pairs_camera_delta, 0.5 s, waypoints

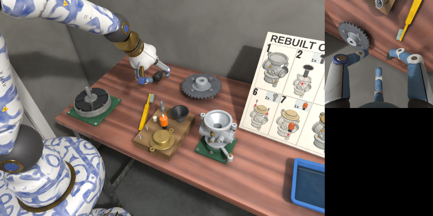R -16 -123 859, 41 34 84, -82 -27 51, 55, tips 0 -36 146, 31 18 147, -31 18 147. Base. Camera 633, -10 -71 -69

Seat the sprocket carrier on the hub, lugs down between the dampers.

position x=+151 y=-15 z=+34 rotation rx=-21.4 ry=-10.7 rz=+17.8 grip=+1 thumb thumb_x=+0 thumb_y=+0 thumb_z=+0 index index_x=+1 index_y=+0 index_z=+0 middle middle_x=+0 middle_y=+1 middle_z=+1 | base forward=+0 left=+0 turn_left=+0.0
